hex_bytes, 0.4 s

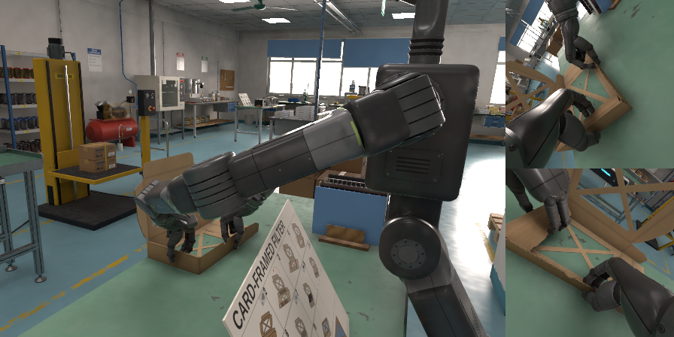R -43 488 1018, 7 98 -16, -87 14 48, 0, tips 16 38 124, 26 49 123, 5 50 123, -10 43 56, -22 42 51. L -189 470 909, -14 99 8, -47 0 -88, 36, tips 15 -22 124, 23 -73 125, 6 -72 126, -10 -40 66, -21 -39 59. Base. Camera 502, 1 23 97, 100 -4 0

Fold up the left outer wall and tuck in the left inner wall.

7F87F782A800800800FFF80080080080080080080080080080080080080080080082483985D801726802B0F8057C77F78008008008008417FF800800800800800800800800800
